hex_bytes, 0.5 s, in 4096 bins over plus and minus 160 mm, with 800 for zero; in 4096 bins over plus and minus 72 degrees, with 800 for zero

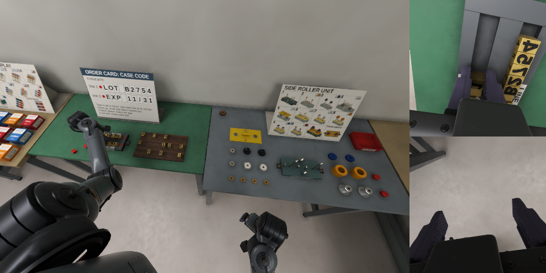R 201 745 6, 0 100 0, 74 0 -67, 94. L -579 769 432, 0 100 0, 12 0 99, 21. Base. Head 42 59. Camera 1666, 0 85 52, 100 0 0

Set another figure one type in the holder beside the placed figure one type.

8008008008008008000007BF8077B78008008009B8800800800800800
